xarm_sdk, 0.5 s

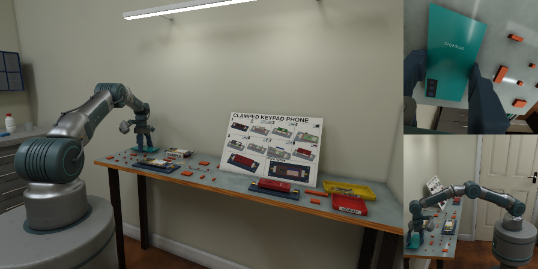R 701 261 14, -10 -1 -100, -100 1 10, 76. Base. Camera -332 -635 405, 88 42 -22, 43 -90 1
arm.set_servo_cartesian([701.1, 261.4, 13.7, 174.5, -0.4, -90.7])
arm.set_gripper_position(720)
base.move(0.0, 0.0, 0.0)

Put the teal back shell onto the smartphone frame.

arm.set_servo_cartesian([700.9, 261.6, 14.8, 174.9, -0.3, -90.7])
arm.set_gripper_position(645)
